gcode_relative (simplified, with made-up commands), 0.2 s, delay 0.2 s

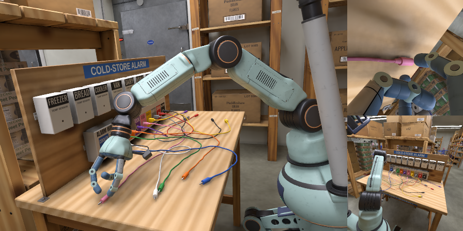R 502 465 25, 2 58 -81, 4 81 58, 33, tips 0 28 103, 20 11 147, -20 11 146. Base. Camera 103 909 371, 37 -89 -26, -93 -36 -8

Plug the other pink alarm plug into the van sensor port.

G91 G1 X-0.2 Y0.0 Z-2.0 A0.0 B0.0 C0.0 S33.3
